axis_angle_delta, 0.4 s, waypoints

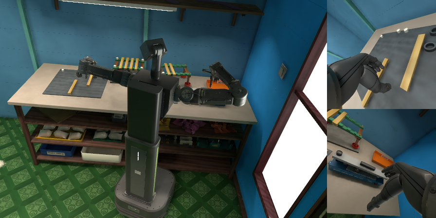R 451 -300 276, 0 0 -100, 100 0 0, 81, tips 13 -10 103, 18 89 104, 3 90 105, -11 90 102, -24 88 86. L 316 759 100, 1 0 -100, -13 -99 0, 43, tips 13 -12 104, 18 -67 105, 3 -67 105, -11 -68 102, -23 -69 92. Base. Camera -1191 -472 1184, 77 25 -59, 36 -93 8

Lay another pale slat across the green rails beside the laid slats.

right position: 0.0 0.0 0.0
left position: -6.5 6.5 -4.4; rotation: 0.00 0.02 1.00 25.3; gripper: 4.3; thumb: 0.0 0.0 0.0; index: 0.0 0.0 0.0; middle: 0.0 0.0 0.0; ring: 0.0 0.0 0.0; little: 0.0 0.0 0.0
base: 0.0 0.0 0.0
